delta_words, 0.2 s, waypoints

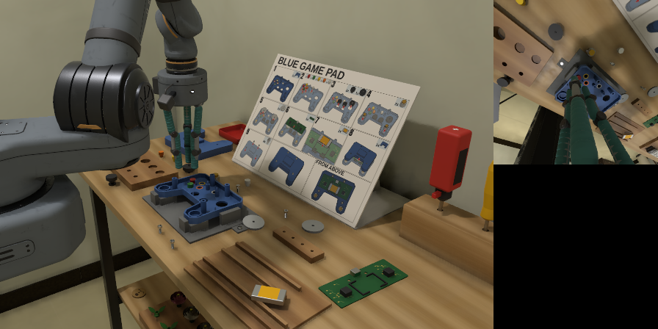R -130 405 932, 0 100 1, 88 -1 47, 24. Base. Camera 486, 0 41 91, 100 0 0

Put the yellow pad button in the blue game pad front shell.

R left 17 up 6 away 50 cw 6 open 19 B500500500
